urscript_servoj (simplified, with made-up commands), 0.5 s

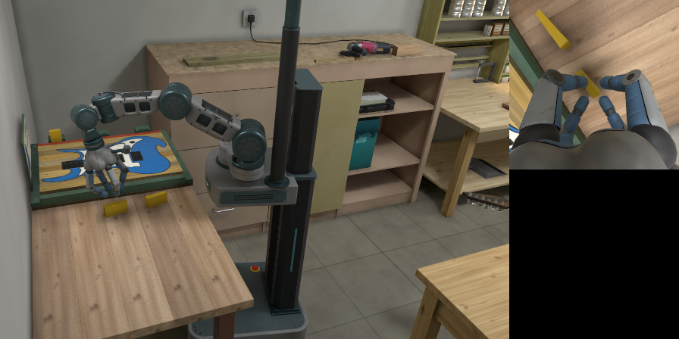R joints -94 101 54 53 -31 86 -9, 493 163 925, -24 6 -97, 82 55 -17, 35, tips 0 -28 156, 26 0 155, 0 26 155, -27 0 155. Torso joints 590. Base. Camera 283 1530 1770, -16 -86 -49, -99 16 6
servoj([-1.6492, 1.7620, 0.9417, 0.9320, -0.5407, 1.5030, -0.1503])
rq_move(199)
set_thumb([0.000, -0.028, 0.156])
set_index([0.026, 0.000, 0.155])
set_middle([0.000, 0.026, 0.155])
set_ring([-0.027, 0.000, 0.155])
set_torso([0.590])
set_base([0.000, 0.000, 0.0000])

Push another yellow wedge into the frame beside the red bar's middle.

servoj([-1.5021, 1.5524, 1.1087, 0.6797, -0.5910, 1.7607, -0.3457])
rq_move(184)
set_thumb([0.000, -0.032, 0.157])
set_index([0.032, 0.000, 0.157])
set_middle([0.000, 0.032, 0.157])
set_ring([-0.032, 0.000, 0.157])
